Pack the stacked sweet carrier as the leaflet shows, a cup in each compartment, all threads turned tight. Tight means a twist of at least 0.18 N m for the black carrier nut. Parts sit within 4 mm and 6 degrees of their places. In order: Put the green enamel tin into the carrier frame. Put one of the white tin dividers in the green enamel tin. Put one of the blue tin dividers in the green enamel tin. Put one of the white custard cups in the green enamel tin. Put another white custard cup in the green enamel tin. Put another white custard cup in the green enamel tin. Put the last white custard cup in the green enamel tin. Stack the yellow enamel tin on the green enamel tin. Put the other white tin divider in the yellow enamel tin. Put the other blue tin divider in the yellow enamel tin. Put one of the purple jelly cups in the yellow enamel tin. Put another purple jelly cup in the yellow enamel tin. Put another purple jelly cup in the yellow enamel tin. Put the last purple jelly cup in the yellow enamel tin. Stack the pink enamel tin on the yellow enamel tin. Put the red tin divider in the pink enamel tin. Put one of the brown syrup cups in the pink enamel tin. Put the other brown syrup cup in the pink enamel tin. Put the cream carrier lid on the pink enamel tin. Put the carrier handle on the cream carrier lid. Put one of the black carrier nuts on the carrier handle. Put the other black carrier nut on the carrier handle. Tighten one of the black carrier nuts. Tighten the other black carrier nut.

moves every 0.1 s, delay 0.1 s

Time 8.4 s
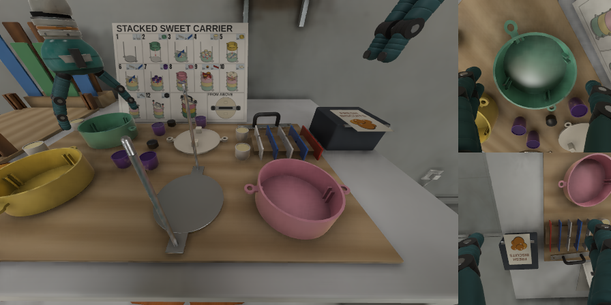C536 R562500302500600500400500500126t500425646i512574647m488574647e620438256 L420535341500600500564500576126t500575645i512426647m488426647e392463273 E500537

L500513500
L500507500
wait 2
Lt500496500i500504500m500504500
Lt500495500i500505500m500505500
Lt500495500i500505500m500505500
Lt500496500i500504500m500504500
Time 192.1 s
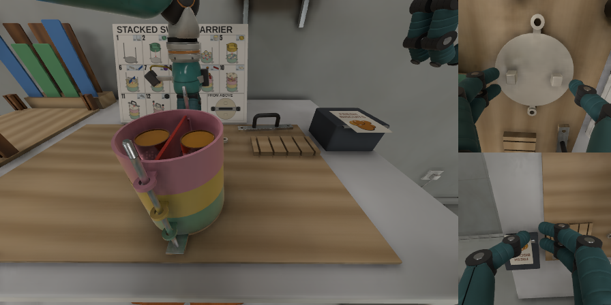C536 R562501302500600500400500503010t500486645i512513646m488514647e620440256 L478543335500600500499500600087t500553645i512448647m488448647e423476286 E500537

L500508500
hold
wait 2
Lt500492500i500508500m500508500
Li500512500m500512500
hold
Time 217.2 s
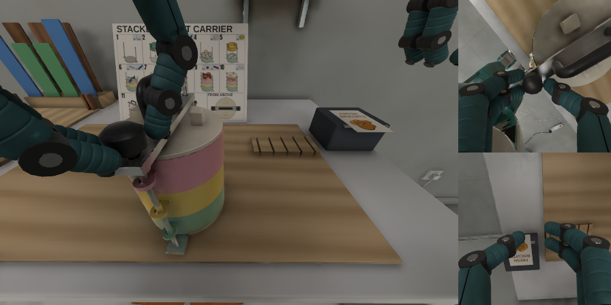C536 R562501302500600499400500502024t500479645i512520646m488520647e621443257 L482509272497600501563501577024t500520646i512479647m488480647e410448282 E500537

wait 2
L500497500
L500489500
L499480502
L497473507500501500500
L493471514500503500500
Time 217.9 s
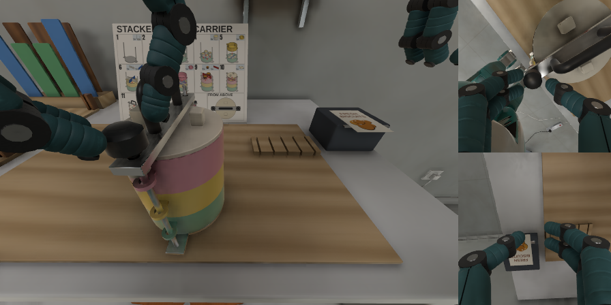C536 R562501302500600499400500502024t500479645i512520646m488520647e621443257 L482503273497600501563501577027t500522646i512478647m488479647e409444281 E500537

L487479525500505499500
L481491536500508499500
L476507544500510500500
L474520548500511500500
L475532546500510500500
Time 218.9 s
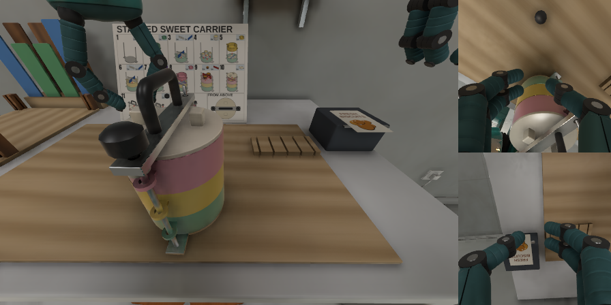C536 R562501302500600500400500502024t500479645i512520646m488520647e621443257 L460518314500600500584500554027t500522646i512478647m488479647e396459276 E500537

L483538533500508500500
L487533526501507500500
L492525517
L496517509501502500500
L499508503
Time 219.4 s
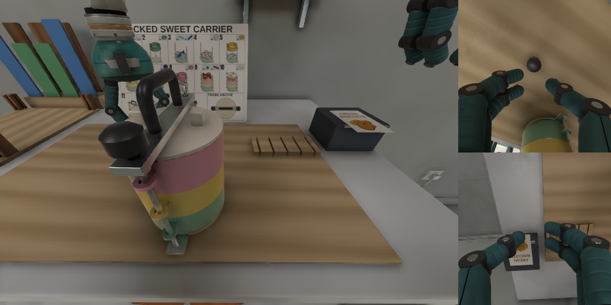C536 R562501302500600499400500502024t500479645i512520646m488520647e621443257 L452535328500600499590500544027t500522646i512478647m488479647e399467277 E500537

L500503501
L500500500
hold
L500502500t500503500i500498500m500497500
L500508500
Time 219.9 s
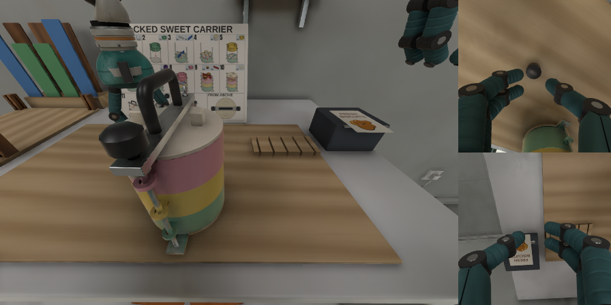C536 R562501302500600499400500502024t500479645i512520646m488520647e621444257 L452537329500600500590500543027t500523646i512478647m488479647e399468278 E500537

L500515499m500498500
L500518499
L500518500
L500515501
L500512500500501499500
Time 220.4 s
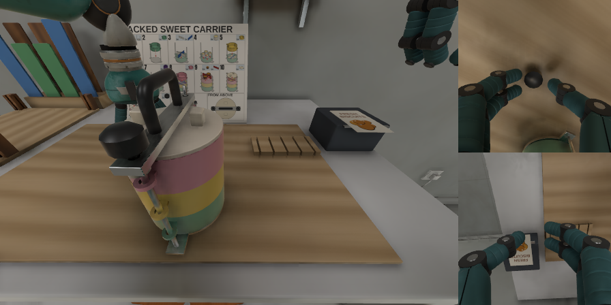C536 R562501302500600499400500502024t500479645i512520646m488520647e621444257 L452546329500600500590500543032t500525646i512476647m488476647e400472278 E500537

hold
L500501500500500500500
hold
hold
Lt500494500i500505500m500505500
hold
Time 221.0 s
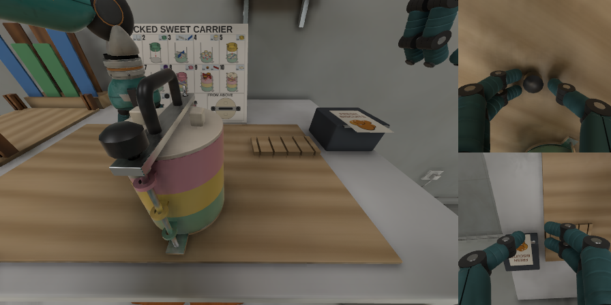C536 R562501302500600499400500502024t500479645i512520646m488520647e621444257 L452548329500600500590500543032t500525646i512476647m488476647e400474278 E500537

Lt500494500i500505500m500505500
Lt500494500i500506500m500505500
Lt500494500i500505500m500505500
Lt500499500i500503500m500505500
Lt500500499i500500499m500502500
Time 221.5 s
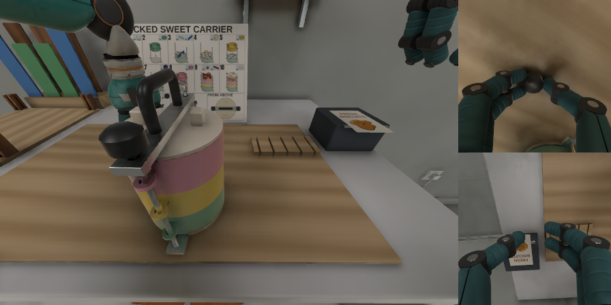C536 R562501302500600499400500502024t500479645i512520646m488520647e621444257 L452548329500600500590500543018t500518646i512482647m488483647e400474278 E500537

Lt500494498i500504499m500503499
Lt500489496i500507498m500504498
Lm500505498
L501497500t500492497
L502488498m500506498
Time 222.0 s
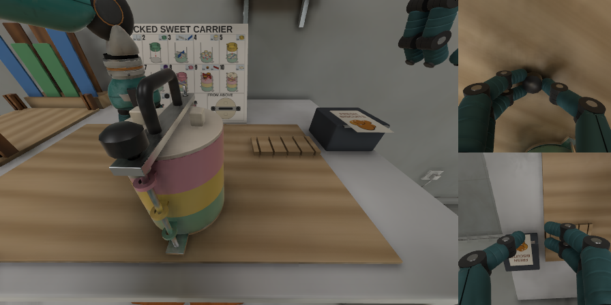C536 R562501302500600499400500502024t500479645i512520646m488520647e621444257 L452548329500600500590500543016t500516645i512483647m488484647e400473278 E500537

L506475496
L515462491
L523455485
L528451481
L531450480i500508497
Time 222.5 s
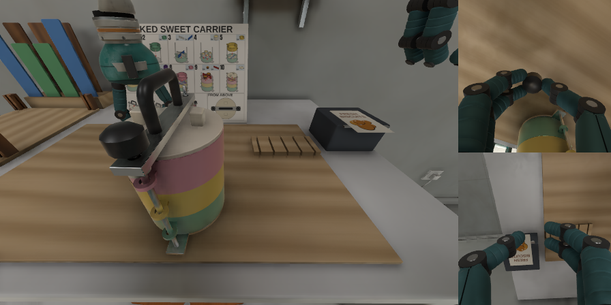C536 R562501302500600499400500502024t500479645i512520646m488520647e621443257 L460530324500600500590500543016t500516646i512483647m488484647e401463279 E500537

L532449479t500492497
L532451479m500507497
L531456480t500491497i500508497
L527465482
L523478485500500500500
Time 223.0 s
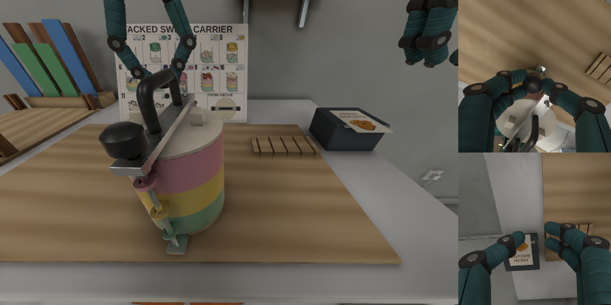C536 R562501302500600499400500502024t500479645i512520646m488520647e621444257 L475506314500600500590500543015t500516646i512483647m488484646e408453282 E500537

L518492488e512491503
L511506492
L506512496
L502510499
hold
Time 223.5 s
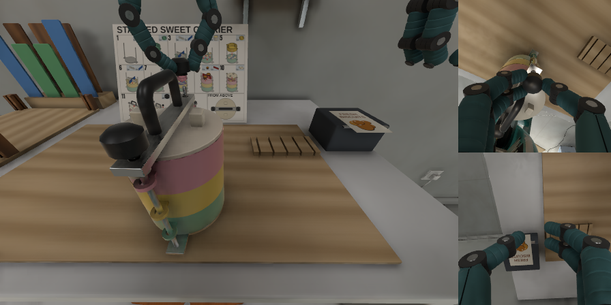C537 R560502301500600499400500503024t500479645i512520646m488520647e618445256 L481504307500600500590500543015t500516646i512483647m488484646e411452283 E500537

L500500500
hold
hold
L500503499500500502500
L500505499500500504500
L500505499
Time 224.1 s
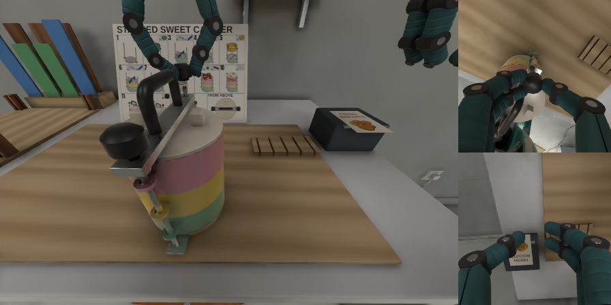C536 R562501302500600499400500502024t500479645i512520646m488520647e621444257 L483504308499600500590501543015t500516646i512483647m488484646e414451284 E500537

L500505500
L500506500
L500506500
L500506500
L500505500
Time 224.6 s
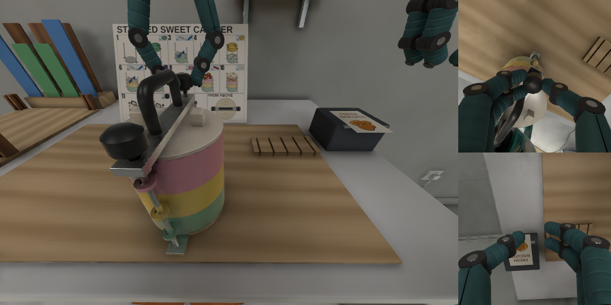C536 R562501302500600499400500502024t500479645i512520646m488520647e621444257 L483507308496600500590503543015t500516646i512483647m488484646e415452284 E500537

hold
L500501499
hold
Lt500490496i500509497
R497500499t500498500i500502500m500502499 Lt500493498i500506499m500504499
R488499496500497500500 Lt500498500i500501500m500501500
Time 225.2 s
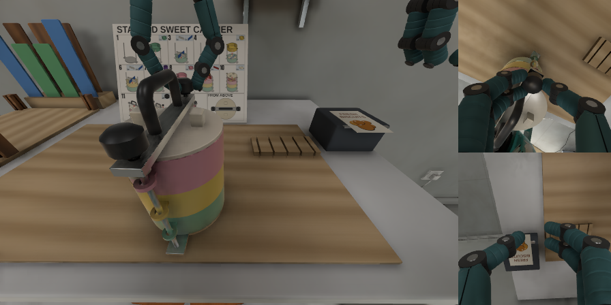C536 R562501302500600499400500503024t500479645i512520646m488520647e621444257 L483508308496600501590503543015t500516646i512483647m488485646e415453284 E500537

R477499491500493500500m500501500 Lt500501500i500499500m500499500
R463499486500490500500 L500500499500499498500t500503500i500498500m500498500
R452499482500487500500 L500500500500493496500t500504500i500496500m500496500
R445498479500485500500e468496529 L499500500500480497500m500496500
R443498478501485500500 L499500500500473499500i500497500m500498500
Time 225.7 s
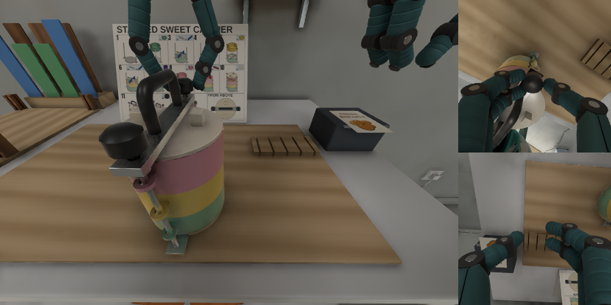C536 R540500294500600499402500482027t500477645i512522647m488521647e609443268 L483508307500600500584500555023t500520646i512479647m488481646e413453284 E500537

R443499478500485500500 L500499501500483500500t500502500i500499500m500499500
R443499478500484500500 Lt500501499
R442499478500484501500 L500500500500499500500m500499500
R442499478500485501500e446496521 L500500500
R443498478500485500500e443495517
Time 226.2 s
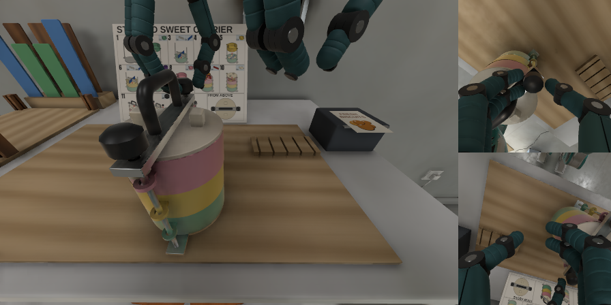C536 R509500282500600500411500454027t500477645i512522647m488521647e582442283 L483508308500600500574500567026t500522645i512478647m488480646e413453284 E500537

R446499479500485500500e444497512
R452502481499487501500e450500508
R460505485500489501500
R473509490500492501500
R484508494500496501500
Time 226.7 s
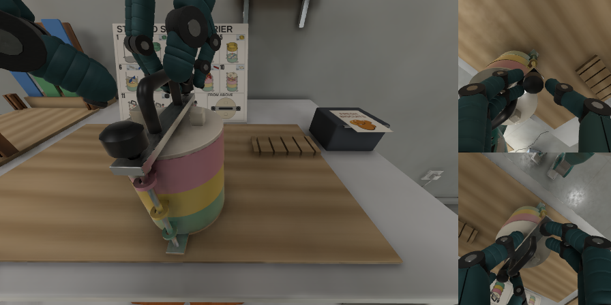C536 R486501273501600500423501436027t500477645i512522647m488521647e560441287 L483508308500600500574500567026t500522645i512478647m488479646e413453284 E500537

R493505497
hold
R500500500500500500500
hold
R500501500500498500500t500501500i500499500m500499500
R500503501500495500500t500504499i500497499m500496499
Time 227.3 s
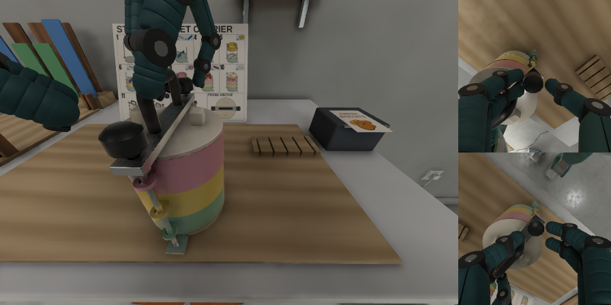C536 R483502272500600500425500434027t500477645i512522647m488521647e555443287 L483508308500600500574500567026t500522645i512478647m488479646e413453284 E500537

R500504501500493500500t500501500i500499500m500499500
R500505501500491500500
R500505501500490500500
R500506500500490500500m500501500
R500507500500490500500
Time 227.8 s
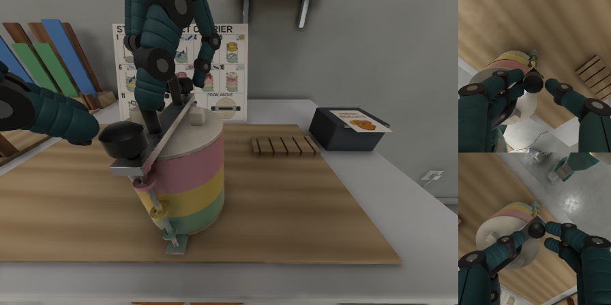C536 R483505273500600500437500422025t500479645i512521646m488520647e555445288 L483508308500600500574500567026t500522645i512478647m488479646e413453284 E500537

R500508500500490500500
R500508500500490500500
R500507500500491500500
R500505500500493500500
R500503500
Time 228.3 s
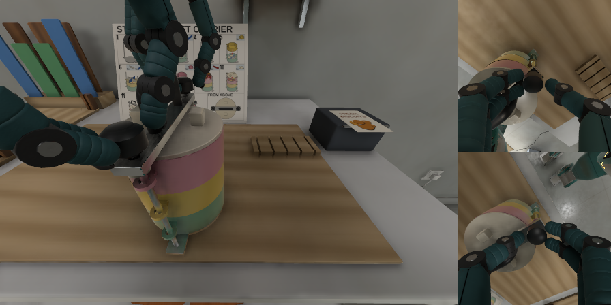C536 R483509273500600500450500413025t500479645i512521646m488520647e555448288 L483508308500600500574500567026t500522645i512478647m488479646e413453284 E500537

R500501500500499500500
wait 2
Rt500504500i500495500m500496500 Lt500496500i500506499m500504500
R500500500500504500500t500506499i500495499m500495499 L500500500500505500500
R501500500500525500500t500502500i500497500m500497500 L500500500500525500500t500496500m500504500
R501500499500547500500t500505498i500496498m500495498e500491498 L501500499500547500500t500495498i500505498m500503499
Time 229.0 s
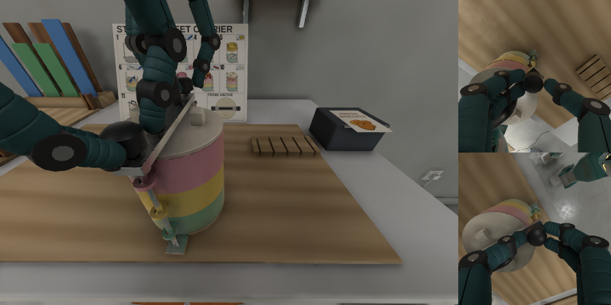C536 R483509273500600500450500413020t500481645i512518646m488519647e555448289 L483508308500600500576500565021t500520645i512481647m488482646e413453284 E500537

R501500499500557500500t500510496i500492497m500491497 L501500499500557500500t500490496i500509497m500506498
R500500499500559500500t500508497i500494498m500492497 L500500499500559500500t500488495i500511496m500508497
R500500499500559500500t500509497i500493498m500492498 L500500500500559500500t500492497i500509497m500506498
R500499499500559500500e500489498 L500499500500559500500t500493498
R500500499500560500500 L500499500500560500500t500494498
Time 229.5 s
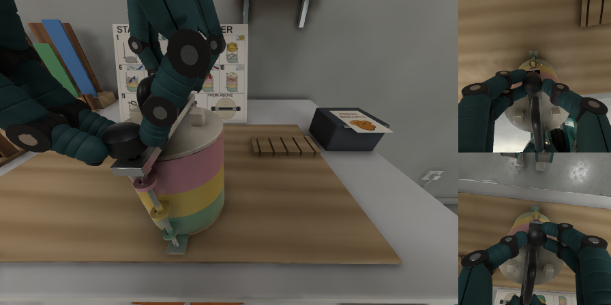C536 R483510272500600500400500506016t500483644i512516646m488517646e555443287 L483508307500600500592500461015t500516644i512483646m488484646e413455284 E500537

R500500499500556500500t500508497i500494498 L500500500500556500500t500492497i500509497
R500500500500535501500 L500500500500535500500t500491497i500510497m500506498
R501500500t500507498i500495499m500494498 L501499500t500490496m500507498
hold
L501499500500500499500t500491497
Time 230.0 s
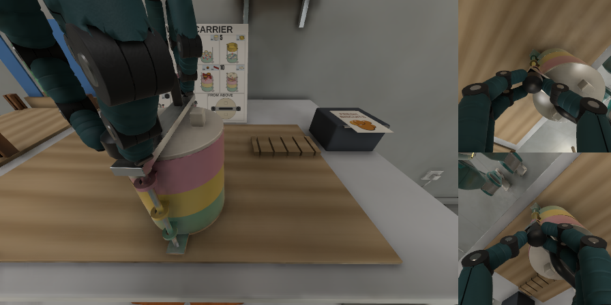C536 R483510272500600500424500565016t500483645i512516646m488517646e555441287 L483508307500600500550500413015t500516645i512483646m488485646e413456284 E500537

Rt500508497i500494498m500493498 Lt500492497m500506498
R501500500500501500500t500506497i500495498m500494498 L501499500500501500500t500494498i500507498m500504499
R501500500500505500500t500502499i500498499m500498499 L501500500500504500500t500498499i500502499m500501499
Rt500499500i500501500m500501500 Lt500501500i500499500m500499500
R501500500500481499500t500498500i500502500m500502500 L501500501500481500500t500502500i500498500m500498500
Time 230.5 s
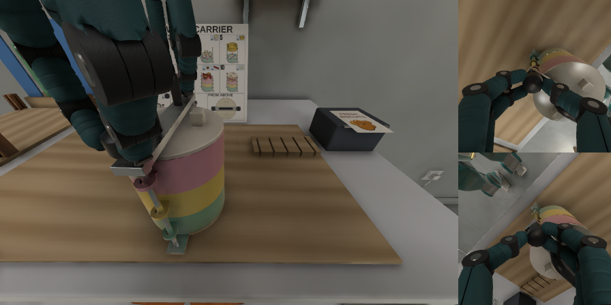C536 R483510271500600500426500568017t500483645i512517646m488517646e555441287 L483508307500600500547500412016t500517645i512483646m488484646e412456284 E500537

R501500501500455499500t500497500i500502500m500502500e500505501 L502500502500456500500t500502500i500498500m500498500
R501500500499443500500t500498500 L501500502500443500500
R500500500500441500500 L500500502500441500500
R500500500500441500500 L499500502500441500500e500494500
R500499501500441500500 L499500501500441500500
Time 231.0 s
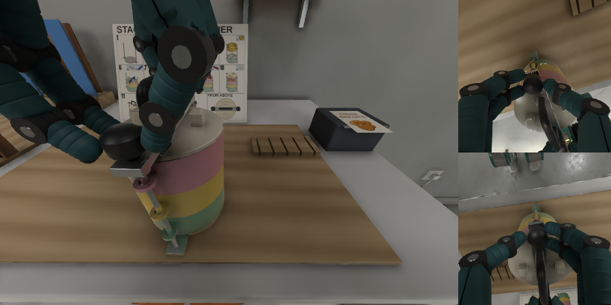C537 R481511271500600500401500488023t500480645i512520646m488520647e553447287 L481509307500600500598500478022t500519645i512480647m488481646e411456283 E500537

R500500501500441500500e500505501 L499500501500440500500
R500500501501445500500 L499500501500444500500
R500500501501465500500t500499500i500501500 L499499500500465500500
R500500500500487500500 L500500500
hold
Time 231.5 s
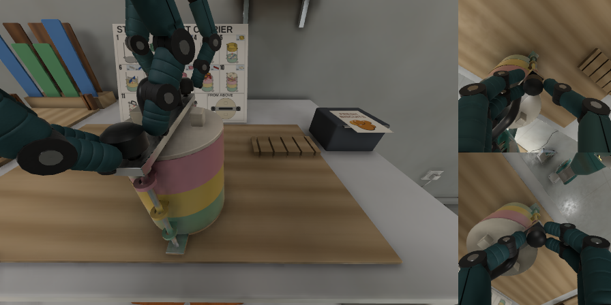C536 R483510272500600500445500417023t500480645i512520646m488520647e556448288 L483508308500600500580500561022t500520645i512480647m488481646e413453284 E500537

hold
R500500500500491500500t500502501i500497500m500496500 L500500500500491500500t500497500i500504500m500499500
R500500500500487500500t500502500i500498500m500497500 L500500500500487500500t500496499i500504499m500503499
R500500500500513500500t500510496i500492497m500491497 L501500500500512500500t500488496i500510497m500510497
R500500499500543500500t500515493i500488496m500487495 L501500500500542500500t500488495i500509496m500511497
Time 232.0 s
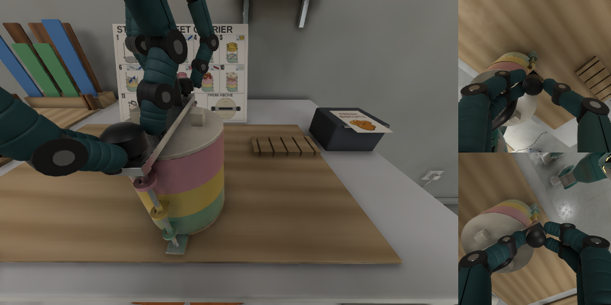C536 R483510272500600500454500411021t500481645i512519646m488519647e556448288 L483508308500600500573500569020t500518645i512482646m488480646e413453284 E500537

R500500499500556500500t500508497i500494498m500492497e499491498 L501500499500557500500t500493497i500504498m500506498
R500500498500559500500t500509497i500495499m500491497 L501499499500559500500t500493497i500504499m500507498
R500499498500560500500t500511496i500494498m500489496 L501499499500559500500t500492497i500504499
R499499499499559500500t500512496i500493498e499490498 L500500499500559500500t500491497m500508498
R499500499499559500500t500514495i500491497m500487496 L500500499500560500500t500490496i500506498
